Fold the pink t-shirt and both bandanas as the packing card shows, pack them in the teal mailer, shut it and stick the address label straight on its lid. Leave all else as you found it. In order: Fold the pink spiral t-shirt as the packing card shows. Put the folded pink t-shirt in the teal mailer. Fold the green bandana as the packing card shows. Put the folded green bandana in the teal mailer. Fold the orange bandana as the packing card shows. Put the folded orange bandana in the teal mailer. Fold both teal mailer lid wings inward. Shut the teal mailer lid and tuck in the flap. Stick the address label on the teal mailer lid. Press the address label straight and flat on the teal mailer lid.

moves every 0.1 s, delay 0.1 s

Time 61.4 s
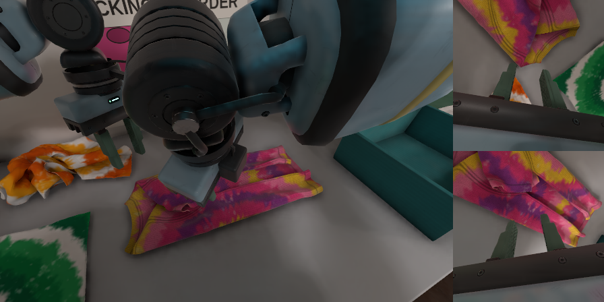C542 R495565301505594533550469581037e568507286 L456567315505599488443493418038e392528278 E500542

R476506490500515510500 L500506502500515498500
R476507490499516510500 L500507501500515497500e499503500
R476508489499515510500 L500507501500515497500
R476508490499515510500 L499508502500515497500
R477508490499515510500 L500509502500515498500
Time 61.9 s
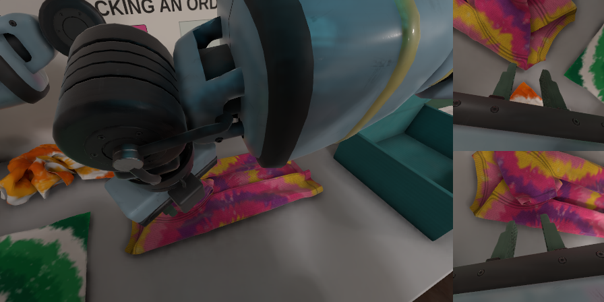C542 R481569295497595532575481563037e559509287 L455570316506599486422496438038e392531278 E500542

R479509491498514510500e487503500 L500509502500513498500
R480510491498513509500 L500509501500512498500
R481510492499512508500 L500509501500511497500
R483510493499510508500 L500509501501510497500
R486510495499508507500 L500510501501509498500
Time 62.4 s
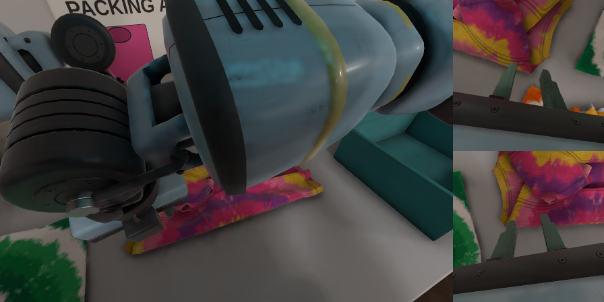C542 R471574291489594531590496544037e552511287 L455575317507599485410500457038e391535278 E500542

R489510496499507505500 L500510500500507499500
R492510497499505503500 L500510500500505499500
R494510497499503502500 L500510500
R497510498 L500510500500501500500e500501500
R498510499 L500511500
